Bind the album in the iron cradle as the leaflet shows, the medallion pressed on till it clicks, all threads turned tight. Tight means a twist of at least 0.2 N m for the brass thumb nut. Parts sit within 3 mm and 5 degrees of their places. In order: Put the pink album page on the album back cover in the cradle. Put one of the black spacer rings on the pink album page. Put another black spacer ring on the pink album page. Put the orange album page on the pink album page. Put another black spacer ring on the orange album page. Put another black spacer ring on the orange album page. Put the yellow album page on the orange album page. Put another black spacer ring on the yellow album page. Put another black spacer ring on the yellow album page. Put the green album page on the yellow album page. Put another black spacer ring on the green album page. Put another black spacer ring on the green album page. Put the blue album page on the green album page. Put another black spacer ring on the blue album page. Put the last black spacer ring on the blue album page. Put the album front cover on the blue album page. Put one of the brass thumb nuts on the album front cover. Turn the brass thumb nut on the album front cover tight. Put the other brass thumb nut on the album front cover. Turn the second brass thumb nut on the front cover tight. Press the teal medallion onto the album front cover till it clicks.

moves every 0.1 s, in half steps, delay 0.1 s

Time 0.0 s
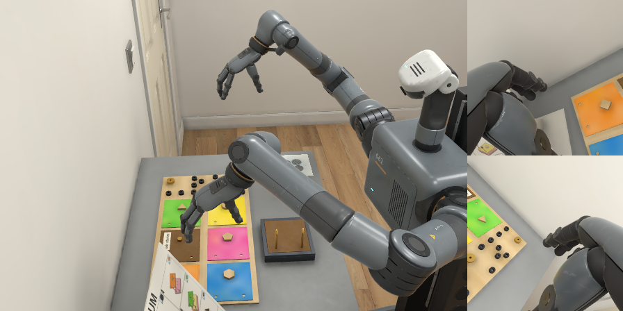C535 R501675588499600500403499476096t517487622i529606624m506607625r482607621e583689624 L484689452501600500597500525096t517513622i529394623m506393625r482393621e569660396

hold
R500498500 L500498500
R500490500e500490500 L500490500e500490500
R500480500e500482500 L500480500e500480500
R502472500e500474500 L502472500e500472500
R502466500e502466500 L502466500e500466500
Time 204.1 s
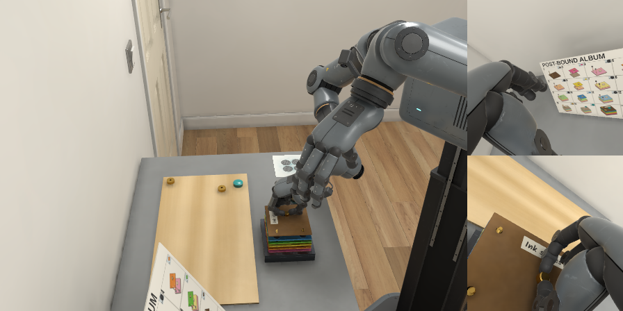C535 R529728504497600503402497518003t517531607i525555609m506545563r486543557e565671588 L536621406501600500578499562096t517513622i529394623m506393625r482393621e637593391

hold
hold
Rt502507498i499491495
Rt501503499i500497498
R500498500t500499500i500501500
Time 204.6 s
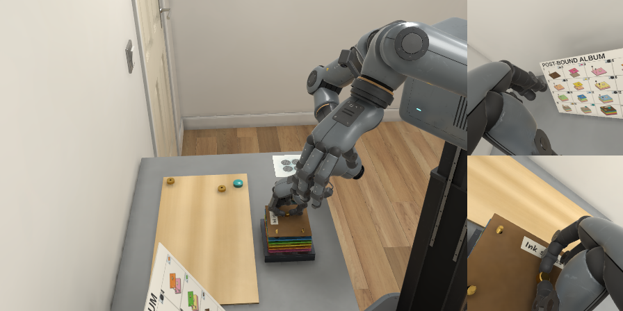C535 R529728504497600503402497518003t517531607i525555609m506545563r486543557e565671588 L536621406501600500578499562096t517513622i529394623m506393625r482393621e637593391

Rt500499500
Rt500498500i500502500
Rt500497500i500502500
Rt500494500i501507500m500500502r500499502
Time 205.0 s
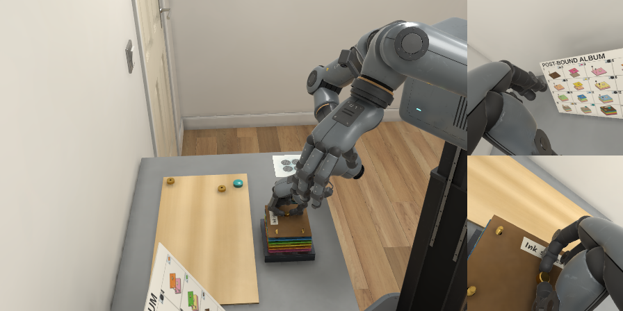C535 R529727504497600503402497518006t517529608i525558609m506545563r486543557e565671588 L536621406501600500578499562096t517513622i529394623m506393625r482393621e637593391

Rt500490501i501513500m500499506r500499505
Rt500489501i501516500m500500506r500497506
Rm500500506r500498506
Rt500497499m500500506r500499505
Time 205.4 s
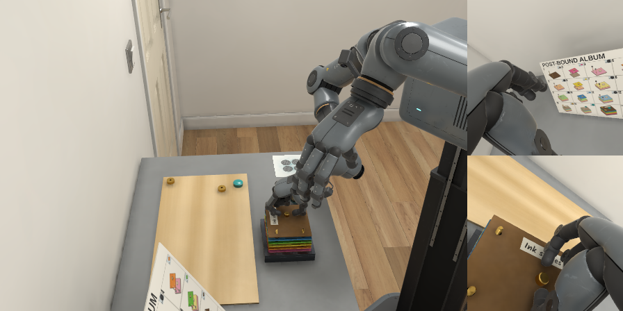C535 R529727504497600503402497518023t517518608i526571609m506544569r487541562e565671588 L536621406501600500578499562096t517513622i529394623m506393625r482393621e637593391

Rt500500499r500500504
R500496500m500499504
R498474502
R490452506
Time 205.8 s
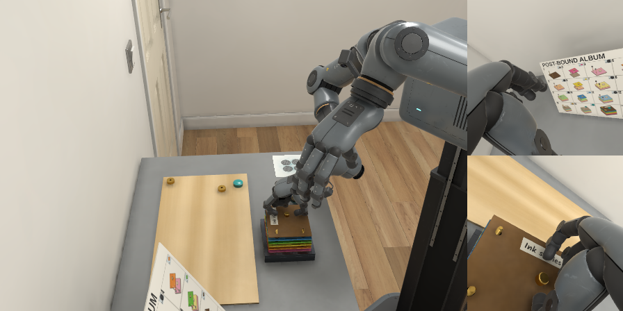C535 R529727504498600503402497518026t517517608i527575609m506544574r487540566e565670588 L536621406501600500578499562096t517513622i529394623m506393625r482393621e637593391

R463446527500498500500e485460528
R431456550e483436547
R410474565500498498500e487428550
R402492573500496498500
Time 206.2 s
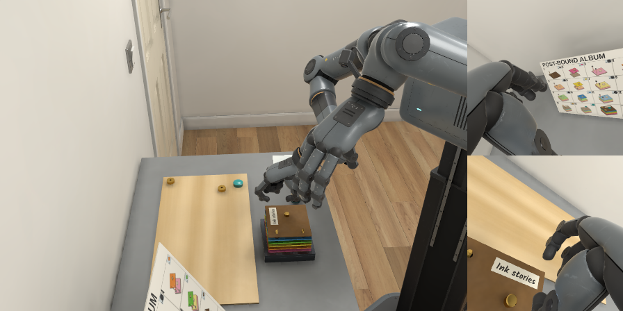C535 R519716511498600502401498517026t517517608i527575609m506543575r487540566e562659596 L536621406501600500578500562096t517513622i529394623m506393625r482393621e637593391

R400500573498496500500
R400500571498496502500
R402500571500496502500e495446522
R402500573500496500500
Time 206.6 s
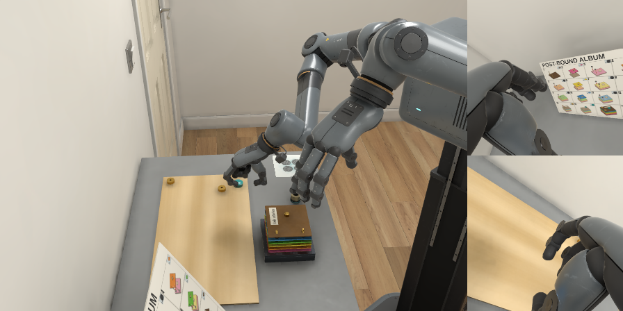C535 R497716527499600501401499513026t517517608i527575609m506543575r487540566e562646603 L536621406501600500578500562096t517513622i529394623m506393625r482393621e637593391

R400500573500496500500
R400502573500496500500
R400500571498496500500e484478496
R400500571498496500500e478482491
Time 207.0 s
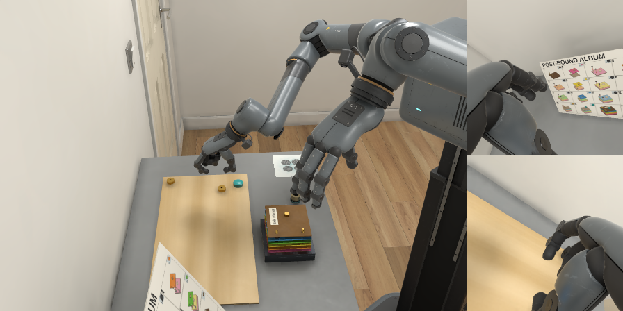C535 R478716541500600501401500510026t517517608i527575609m506543575r487540566e560641604 L536621406501600500578500562096t517513622i529394623m506393625r482393621e637593391

R402506571500496502500e473496483
R402516571500496502500
R406534567500496500500
R416554560500496500500
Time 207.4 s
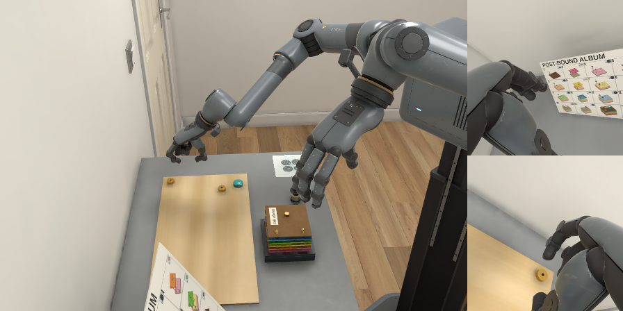C535 R453718559500600500400500507026t517517608i527575609m506543575r487540566e552642598 L536621406501600500578500562096t517513622i529394623m506393625r482393621e637593391

R433578546
R455592531500498502500
R478582513
R496562500
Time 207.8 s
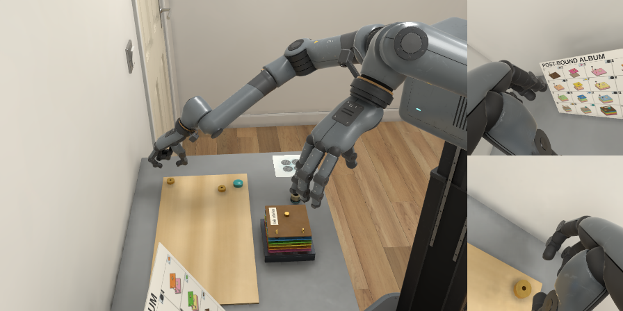C535 R440735568500600499400500505026t517517608i527575609m506543575r487540566e546654585 L535621406501600500578500562096t517513622i529394623m506393625r482393621e637593391

R502534496
hold
hold
hold
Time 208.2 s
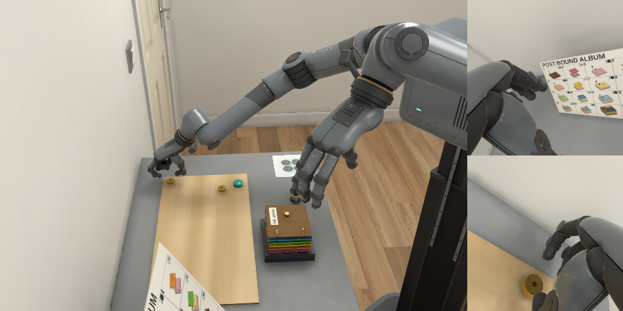C535 R440740568500600500400500505026t517517608i527575609m506543575r487540566e546657583 L536621406501600500578500562096t517513622i529394623m506393625r482393621e637593391

R502520500t500503500i500497500
R502536502t500505500i499495500
R502532500
R500520500i499495500
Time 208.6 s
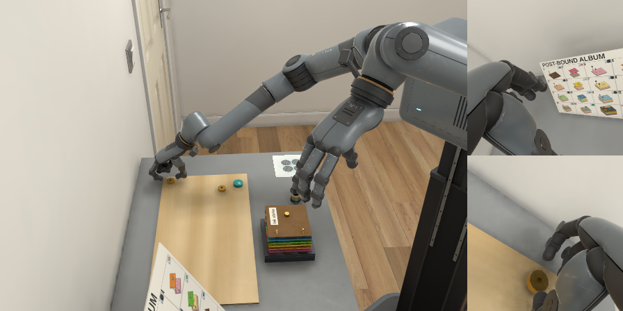C535 R440746568500600500400500505021t517520608i526572609m506543575r487540566e545660579 L536621406501600500578500562096t517513622i529394623m506393625r482393621e637593391

R500510500t500502500i499495500
Ri499495500
Rt500502500i500495500
Rt500503500i500495500
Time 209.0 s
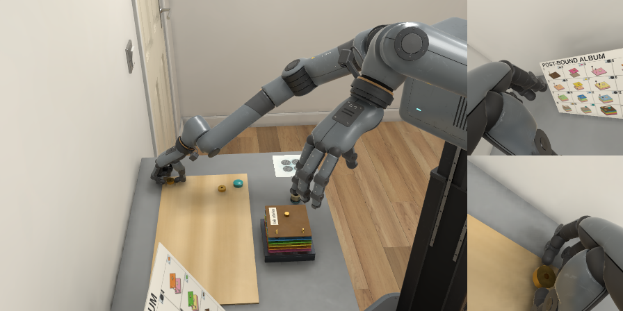C535 R440747568500600500400500505015t517523608i526566609m506543575r487540566e545660578 L536621406501600500578500562096t517513622i529394623m506393625r482393621e637593391

Rt500504500i500495500
Ri500495500
Rt500501499i500498499
Rt501503498i500497497m500500498r500500498
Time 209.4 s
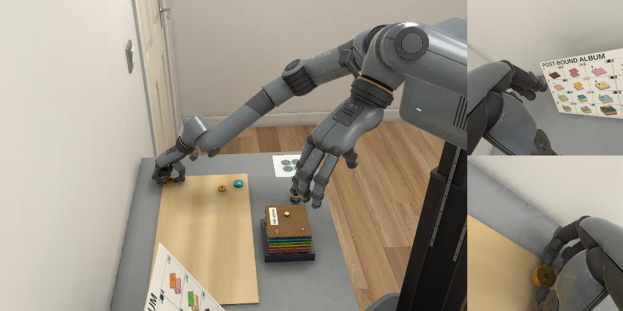C535 R440747568500600500400500505011t517525608i525562610m506543575r487540566e545660578 L536621406501600500578499562096t517513622i529394623m506393625r482393621e637593391

Rt501506498i500495497m500500497r500500497
Rt501505498
R500494500t500505499i499493498m500500497r500500497
R500488500m500500497r500500497
